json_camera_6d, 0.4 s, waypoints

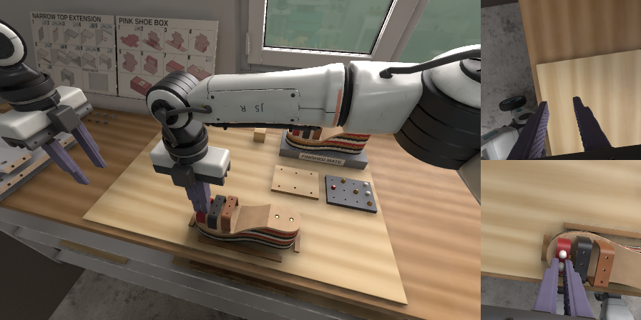R -87 103 454, 0 71 70, 97 18 -17, 9. L -333 23 449, 0 71 70, 24 -68 69, 40. Base. Camera 481, 0 -72 -70
{"right": {"position": [-0.087, 0.103, 0.454], "rotation": [0.247, -0.678, 0.692, 0.969, 0.175, -0.174], "gripper": 0.009}, "left": {"position": [-0.333, 0.023, 0.449], "rotation": [-0.970, -0.170, 0.172, 0.242, -0.679, 0.693], "gripper": 0.040}, "base": [0.000, 0.000, 0.000]}

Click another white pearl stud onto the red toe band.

{"right": {"position": [-0.086, 0.104, 0.455], "rotation": [0.247, -0.680, 0.691, 0.969, 0.169, -0.180], "gripper": 0.024}, "left": {"position": [-0.334, 0.023, 0.450], "rotation": [-0.970, -0.169, 0.173, 0.242, -0.678, 0.694], "gripper": 0.040}, "base": [0.000, 0.000, 0.000]}
